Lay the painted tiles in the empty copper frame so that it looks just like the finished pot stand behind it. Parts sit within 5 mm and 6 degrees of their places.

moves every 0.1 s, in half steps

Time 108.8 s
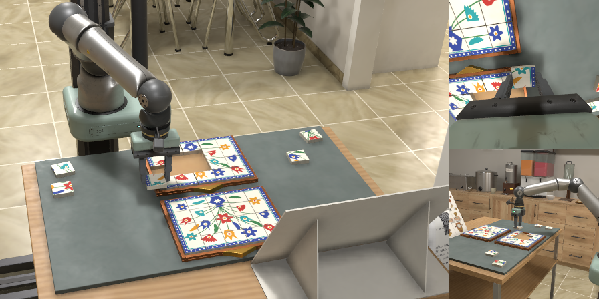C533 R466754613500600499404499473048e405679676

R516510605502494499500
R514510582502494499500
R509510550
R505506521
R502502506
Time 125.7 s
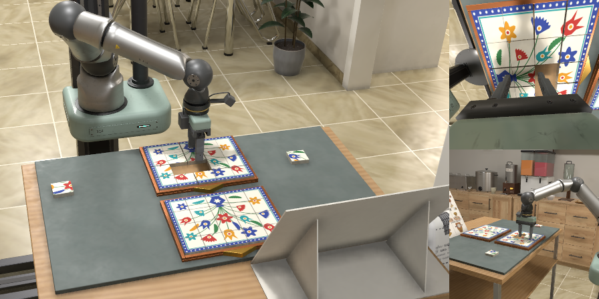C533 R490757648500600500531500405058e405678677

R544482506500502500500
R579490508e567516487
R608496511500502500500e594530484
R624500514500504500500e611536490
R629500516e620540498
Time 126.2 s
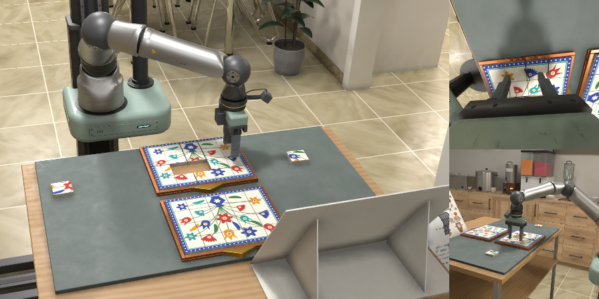C533 R516754651500600500528500404058e426684674

R631500515498502501500e623544507
R630502513498502501500
R630504513499504498500
R621506512
R601508511
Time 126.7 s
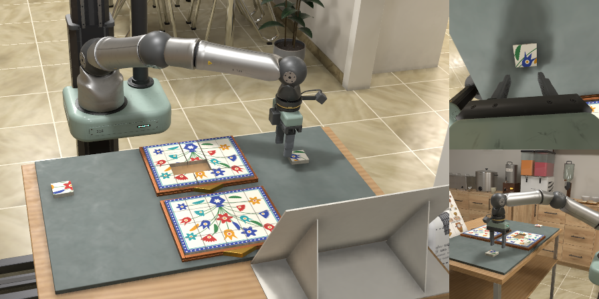C533 R551756655500600500526501403058e462698681

R573510508498502501500
R539506503
R515504499499500498500
hold
hold
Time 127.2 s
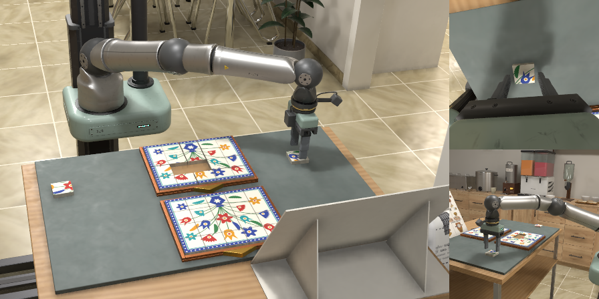C533 R558757656500600500525500403058e474706688

hold
R500510500
R500522500
R500522500
R500514500
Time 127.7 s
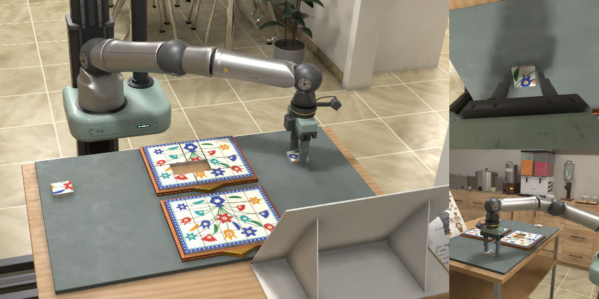C533 R559760656500600500525500403058e474706687

hold
R500502500500500500480
hold
hold
hold
R500498500
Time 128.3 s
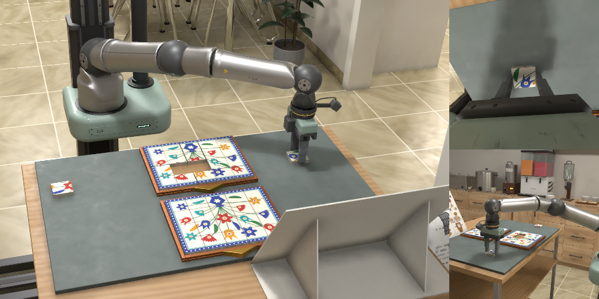C533 R558761656500600500525500403048e473706687

R500488500
R497478499500502500500
R485468495500508500500e487486494
R469462490500518500500e466474482
R436470480500536500500
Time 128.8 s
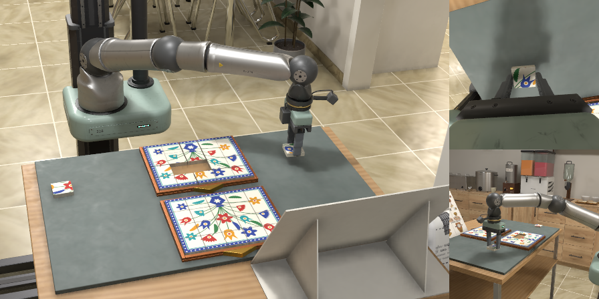C533 R553754654500600500515500401048e470703685

R407484471500552500500
R388492465502562499500
R382498465502566499500e386442470
R379500464500566500500e390448482
R379500464501566502500
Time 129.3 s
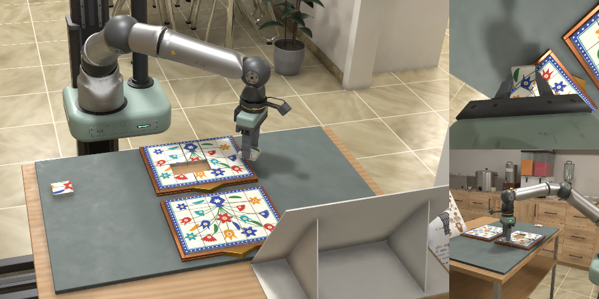C533 R522753645500600499456499410048e440686677

R379498464503568501500
R380500462502568499500
R381504464500566500500e417460517
R384508465501564502500e426468518
R402510469501556502500e443474518
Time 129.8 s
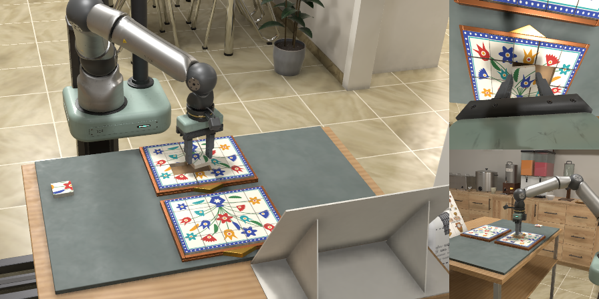C533 R489754635500600500411500454048e416674681

R426508477500544500500e459482517
R457508486500524500500
R481504494500510500500
hold
R500500500
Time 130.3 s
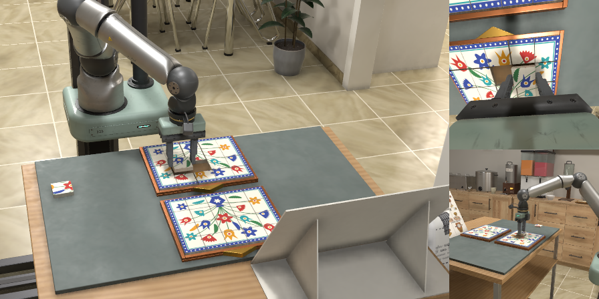C533 R481755632500600500405500470048e410671683

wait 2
R500500500
R500504500
R500508500
R500510500
R500510500
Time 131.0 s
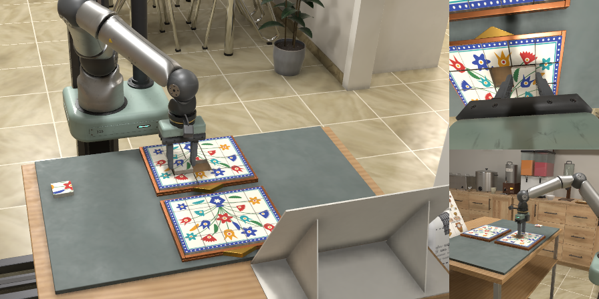C533 R481757632500600500405500470048e410672683

R497510499
R496508499
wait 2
R500500500
hold
R500500500500500500510
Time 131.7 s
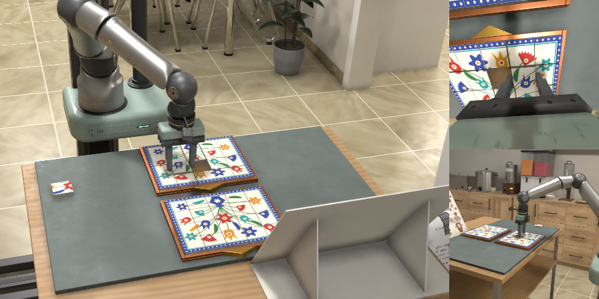C533 R480759632500600500405500470048e410672682

hold
hold
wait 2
R500496500
R497490499
R487484494
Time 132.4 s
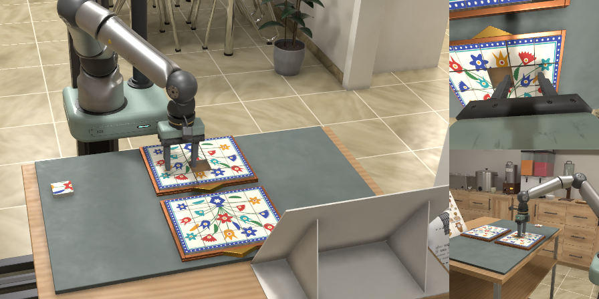C533 R480757632500600500405500470058e410672683

R471482489
R440486481500498500500
R413492471e446492510
R396496465e439496509
R392500464500498500500e441498512
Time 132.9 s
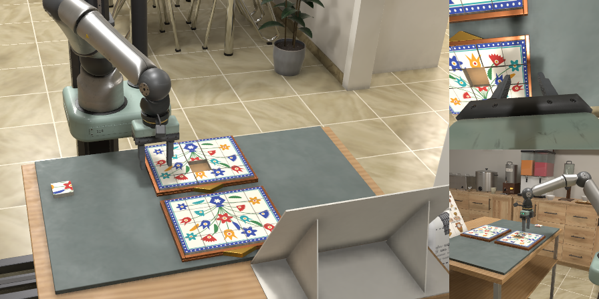C533 R462754626500600500405500469058e399669686

R389500463e443502514
R389500463501498502500e446504510
R389502463e450508507
R389502461500498500500e450510507
R391504462e451514507
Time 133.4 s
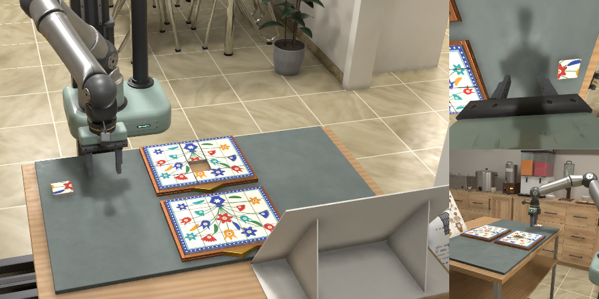C533 R431755616500600500406500467058e383671689

R394506463500498500500e456516503
R408508469e464518500
R430506476e472516499
R461506486
R483506493
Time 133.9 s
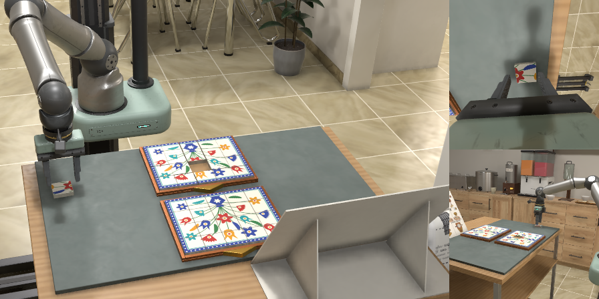C533 R409756608501600500406501466058e374675689

hold
hold
hold
hold
R500512500
R500522500
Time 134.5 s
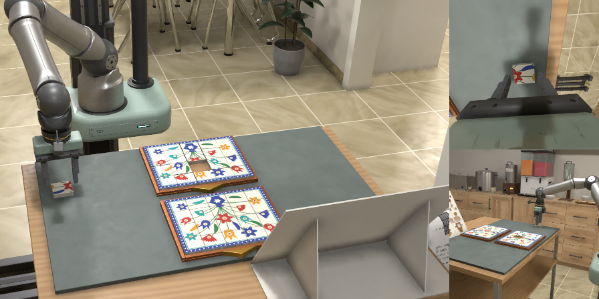C533 R408758608500600500406500466058e374676688

R500520500
R501512502
R500506500
R500502500500500500480
hold
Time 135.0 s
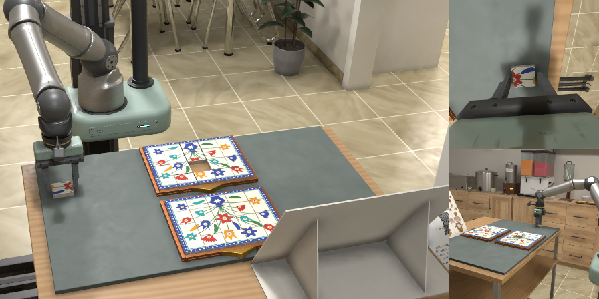C533 R408761608500600500406500466048e374677688

hold
hold
hold
R500490500
R503478501500498500500
R514466504500492500500
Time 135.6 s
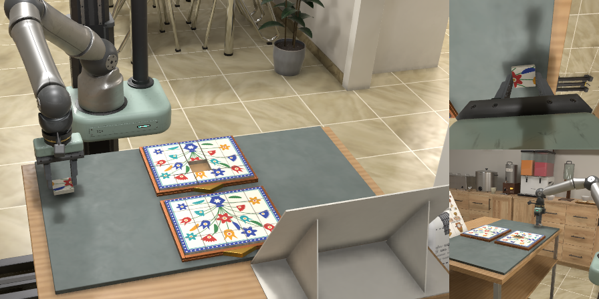C533 R409758608500600500406500465048e374676688

R529464509500484500500
R558472520500470500500e514488504
R587484529500456500500e520492497
R604494535500446500500e526496491
R609498538500444500500e531500485
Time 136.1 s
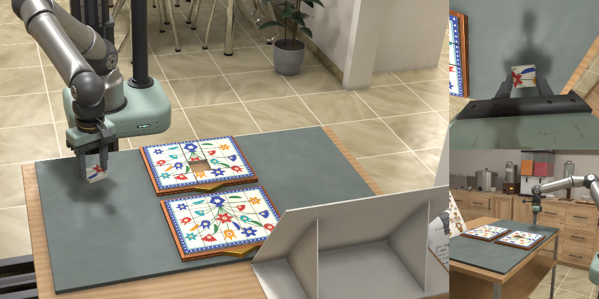C533 R430752615500600500426500432048e379673688

R609500538500444500500e533504480
R611500537500442500500e536508477
R611500537500442500500e542512475
R611500537500442500500e546514473
R611500537500442500500e549518470
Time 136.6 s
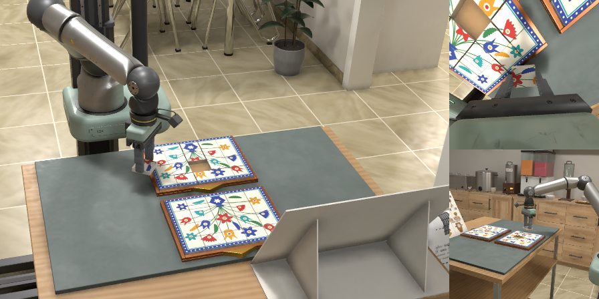C533 R461752626500600500474500403048e390675682

R611502537499442498500
R610506535499444498500
R606508535500446500500
R589510530500452500500e556528474
R568510525500464500500e543526478
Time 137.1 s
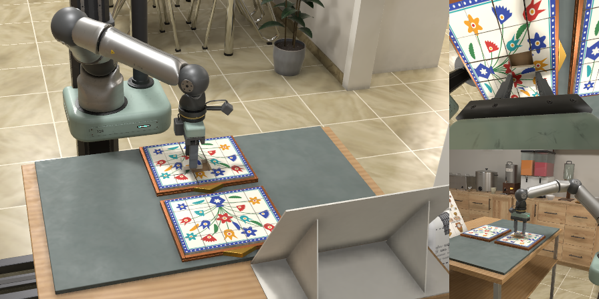C533 R489754635500600500524500403048e407682674

R541508513500480500500
R519504506499492498500
hold
R500500500500500500500
hold
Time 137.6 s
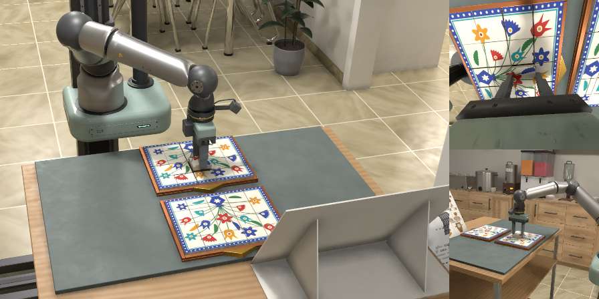C533 R493755636500600500530500405048e410684672

hold
hold
R500504500
R500508500
R500510500
R500510500
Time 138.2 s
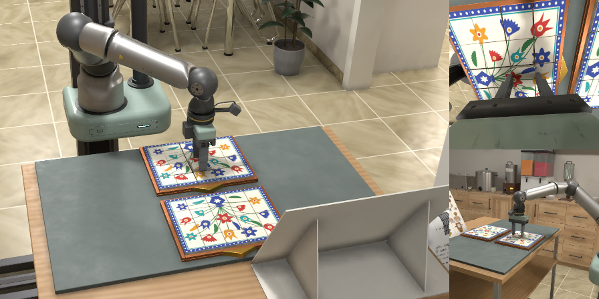C533 R493757636500600500530500405048e411684672

R500510500
R499508503
hold
R500500500
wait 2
R500500500500498500514
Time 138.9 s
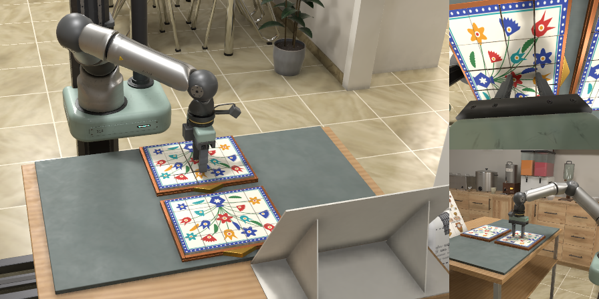C533 R493759636500600500530500405048e411685672

hold
hold
hold
hold
R500494500
R500486500
